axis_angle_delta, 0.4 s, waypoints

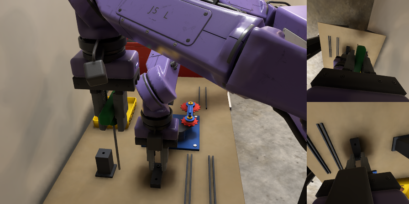R 464 84 26, 0 0 -100, 98 -18 0, 20. L 543 192 232, 0 0 -100, 98 -18 0, 21. Base. Camera 479 593 506, -2 -86 -51, -100 4 -3

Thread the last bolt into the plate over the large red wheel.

right position: 0.0 0.0 0.1; gripper: 0.0
left position: 0.0 0.0 0.0; gripper: 0.0
base: 0.0 0.0 0.0
